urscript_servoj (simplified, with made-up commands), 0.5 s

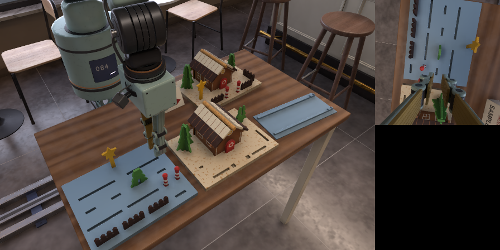R joints 8 39 100 1 40 -100, 806 -101 135, 0 2 -100, -100 -2 0, 22. Torso joints 152. Base. Camera 1289 -323 723, -59 40 -70, 57 82 -1
servoj([0.1360, 0.6878, 1.7538, 0.0233, 0.7053, -1.7397])
rq_move(223)
set_torso([0.152])
set_base([0.000, 0.000, 0.0000])

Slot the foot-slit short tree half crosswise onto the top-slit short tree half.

servoj([0.1898, 0.7185, 1.7416, 0.0012, 0.6781, -1.7755])
set_base([0.000, 0.000, 0.0001])
